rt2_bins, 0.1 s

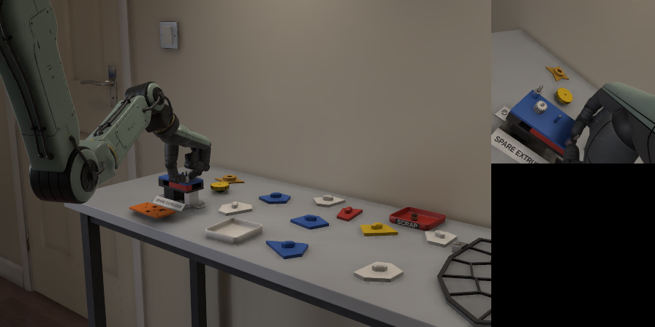R 625 226 67, 7 0 -100, 100 2 7, 6, tips 23 38 129, 24 70 130, 8 54 75, -14 52 67. Camera -401 -961 499, 70 68 -24, 69 -72 -1

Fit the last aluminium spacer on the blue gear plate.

0 128 128 137 128 128 128 231 128 129 128 128 128 128 128 127 130 128 127 130
